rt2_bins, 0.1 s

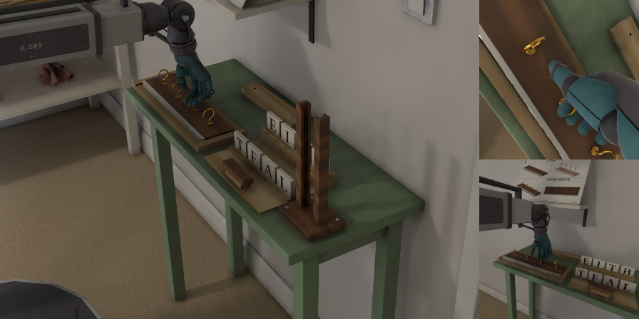R 572 159 63, -41 -37 -83, 72 43 -55, 0, tips 64 96 80, 22 70 106, 5 72 111, -13 68 106, -31 62 93. Base. Camera 377 -1572 1006, 16 83 -54, 98 -22 -4

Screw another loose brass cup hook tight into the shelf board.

0 127 133 128 132 129 90 255 128 128 128 128 128 128 128 128 128 128 128 128 128 128 128 128 128 128
